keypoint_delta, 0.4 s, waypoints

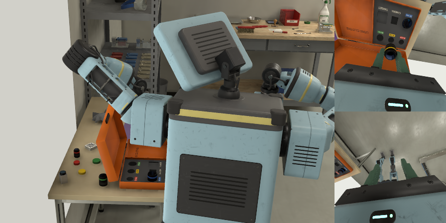R 414 755 1572, 0 100 0, 98 0 -19, 58. L -113 835 1623, -1 100 0, -4 -1 -100, 31. Base. Camera 1052, 1 41 91, 100 -3 0

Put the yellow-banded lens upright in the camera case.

R500500500 L491607495500501506497501497 B500500500
